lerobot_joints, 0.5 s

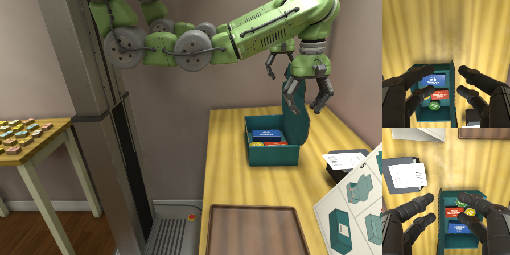R joints -3 10 59 40 124 142 -53, 582 -170 239, -1 -1 -100, -100 -1 1, 36, tips 18 -26 146, 18 25 146, -18 26 146, -18 -26 147. L joints -2 12 55 43 123 144 -59, 586 183 239, 0 1 -100, 100 -7 0, 36, tips 18 26 147, 18 -26 146, -18 -26 146, -18 26 147. Torso joints 808. Base. Camera 366 -829 521, -15 88 -44, 99 12 -10
{"right_j1.pos": -3.3, "right_j2.pos": 10.5, "right_j3.pos": 59.1, "right_j4.pos": 40.1, "right_j5.pos": 124.4, "right_j6.pos": 141.7, "right_j7.pos": -52.6, "right_grip.pos": 28, "right_thumb_x.pos": 18.3, "right_thumb_y.pos": -26.1, "right_thumb_z.pos": 146.3, "right_index_x.pos": 18.4, "right_index_y.pos": 25.5, "right_index_z.pos": 146.2, "right_middle_x.pos": -18.4, "right_middle_y.pos": 25.9, "right_middle_z.pos": 146.4, "right_ring_x.pos": -18.4, "right_ring_y.pos": -25.9, "right_ring_z.pos": 146.8, "left_j1.pos": -1.9, "left_j2.pos": 12.1, "left_j3.pos": 55.3, "left_j4.pos": 43.4, "left_j5.pos": 123.0, "left_j6.pos": 143.6, "left_j7.pos": -58.8, "left_grip.pos": 29, "left_thumb_x.pos": 18.3, "left_thumb_y.pos": 26.1, "left_thumb_z.pos": 146.7, "left_index_x.pos": 18.4, "left_index_y.pos": -26.1, "left_index_z.pos": 146.5, "left_middle_x.pos": -18.4, "left_middle_y.pos": -26.4, "left_middle_z.pos": 146.2, "left_ring_x.pos": -18.4, "left_ring_y.pos": 26.2, "left_ring_z.pos": 146.8, "t1.pos": 807.6, "forward.pos": 0.0, "left.pos": 0.0, "turn_left.pos": 0.0}

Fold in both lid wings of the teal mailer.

{"right_j1.pos": -3.4, "right_j2.pos": 14.2, "right_j3.pos": 48.3, "right_j4.pos": 41.6, "right_j5.pos": 132.3, "right_j6.pos": 130.5, "right_j7.pos": -44.5, "right_grip.pos": 28, "right_thumb_x.pos": 18.4, "right_thumb_y.pos": -25.9, "right_thumb_z.pos": 146.1, "right_index_x.pos": 18.4, "right_index_y.pos": 25.8, "right_index_z.pos": 146.3, "right_middle_x.pos": -18.4, "right_middle_y.pos": 25.4, "right_middle_z.pos": 146.4, "right_ring_x.pos": -18.4, "right_ring_y.pos": -26.2, "right_ring_z.pos": 146.8, "left_j1.pos": -2.0, "left_j2.pos": 16.5, "left_j3.pos": 43.5, "left_j4.pos": 45.1, "left_j5.pos": 131.2, "left_j6.pos": 132.3, "left_j7.pos": -50.0, "left_grip.pos": 29, "left_thumb_x.pos": 18.3, "left_thumb_y.pos": 26.1, "left_thumb_z.pos": 146.6, "left_index_x.pos": 18.4, "left_index_y.pos": -26.0, "left_index_z.pos": 146.5, "left_middle_x.pos": -18.4, "left_middle_y.pos": -26.6, "left_middle_z.pos": 146.2, "left_ring_x.pos": -18.4, "left_ring_y.pos": 26.2, "left_ring_z.pos": 146.8, "t1.pos": 808.5, "forward.pos": 0.2, "left.pos": 0.0, "turn_left.pos": 0.0}
